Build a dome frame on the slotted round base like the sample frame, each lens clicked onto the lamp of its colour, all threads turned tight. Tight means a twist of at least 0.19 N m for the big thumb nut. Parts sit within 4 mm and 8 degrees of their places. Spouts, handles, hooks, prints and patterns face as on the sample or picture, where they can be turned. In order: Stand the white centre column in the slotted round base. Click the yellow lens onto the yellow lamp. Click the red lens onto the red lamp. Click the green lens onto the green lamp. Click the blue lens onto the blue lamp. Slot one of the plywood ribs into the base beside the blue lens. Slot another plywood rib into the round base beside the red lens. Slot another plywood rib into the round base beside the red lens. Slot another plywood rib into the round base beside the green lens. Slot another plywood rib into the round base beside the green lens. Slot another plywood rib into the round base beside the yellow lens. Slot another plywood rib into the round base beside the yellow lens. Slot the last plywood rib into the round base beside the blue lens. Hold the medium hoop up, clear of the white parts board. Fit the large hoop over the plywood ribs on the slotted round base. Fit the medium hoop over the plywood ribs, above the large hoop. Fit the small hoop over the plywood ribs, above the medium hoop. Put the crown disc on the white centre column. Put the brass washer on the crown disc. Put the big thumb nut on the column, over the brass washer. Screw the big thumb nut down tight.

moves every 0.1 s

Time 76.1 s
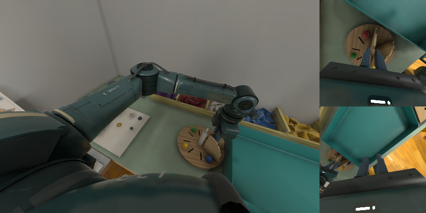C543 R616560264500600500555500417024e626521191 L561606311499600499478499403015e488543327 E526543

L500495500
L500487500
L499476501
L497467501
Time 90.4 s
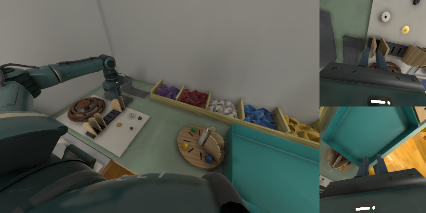C543 R616560264500600500555500417024e626521191 L439604378500600499454499411020e397541315 E526543

hold
hold
L500500500500500500480
hold
hold
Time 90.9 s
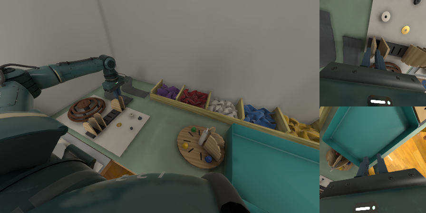C543 R616560264500600500555500417024e626521191 L439604378500600499454499411009e397541315 E526543

hold
hold
hold
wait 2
L500491500
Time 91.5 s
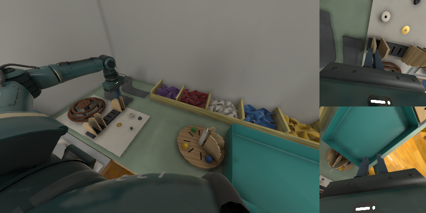C543 R616560264500600500555500417024e626521191 L438604378500600499454499411004e397541315 E526543

L501481499
L507472497500501500500
L515470493500503500500
L527478488500508500500
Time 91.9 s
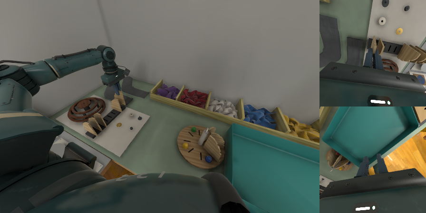C543 R616560264500600500555500417024e626521191 L443593376500600500451500413004e397539315 E526543

L539489483500512500500e509495508
L551497478500517500500e514495512
L559500475500521500500e518496515
L562500473500525500500e525498519
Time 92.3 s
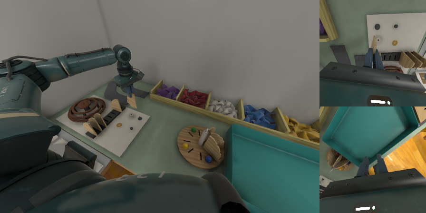C543 R616560264500600500555500417024e626521191 L465592366500600500429500429004e402538320 E526543

L563500472500527500500e530499521
L563501472500528500500e536498522
L563501473499528499500
L563501473499528499500
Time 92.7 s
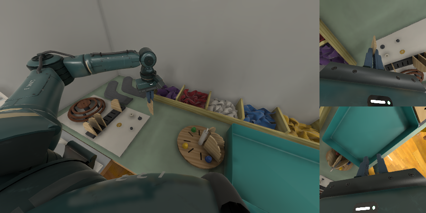C543 R616560264500600500555500417024e626521191 L492592353500600499407500464004e417537329 E526543

L563501472500528500500
L562500472500527500500e552497515
L563500472500525499500
L563500473500523499500
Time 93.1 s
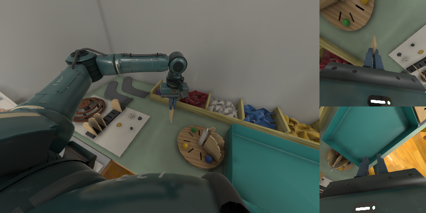C543 R616560264500600500555500417024e626521191 L519592341500600499400500503004e440537336 E526543

L563500473500521500500
L561500473500515500500e561498497
L558502474500508499500e556499493
L548506478500504499500e546504491
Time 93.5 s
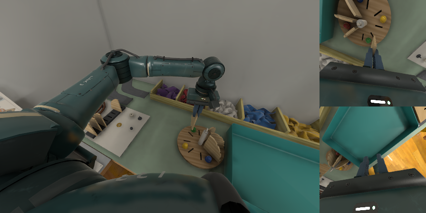C543 R616561264500600500555500417024e626522191 L544593329499600499402500522004e466538335 E526543

L537512484e535507491
L522521490e522511494
L511522496e511509497
L504515498e505507498
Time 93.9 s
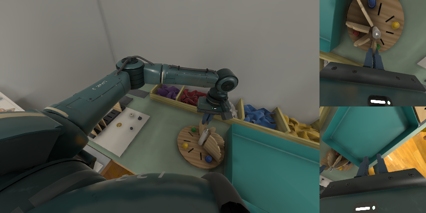C543 R616560264500600499555500417024e626521191 L552600325500600499403500523004e477540332 E526543

L501504500
hold
hold
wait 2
L500501500
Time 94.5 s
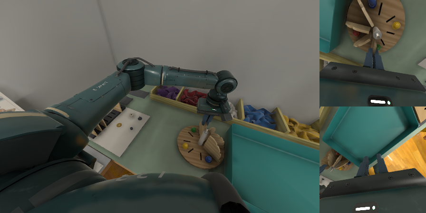C543 R616561264500600500555500417024e626521191 L552601325500600499403500522004e477541332 E526543

L500503500
L500505500
L500506500
L500508500
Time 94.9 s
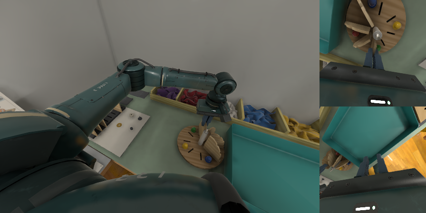C543 R616561264500600500555500417024e626521191 L552603325500600499403500522004e477542332 E526543

L500508500
L500507500
L500506500
hold
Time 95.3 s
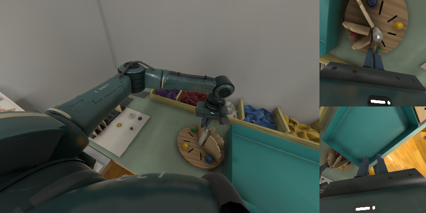C543 R616561264500600500555500417024e626521191 L553606325500600499403500522004e477544332 E526543

hold
hold
hold
L500501500500500500511
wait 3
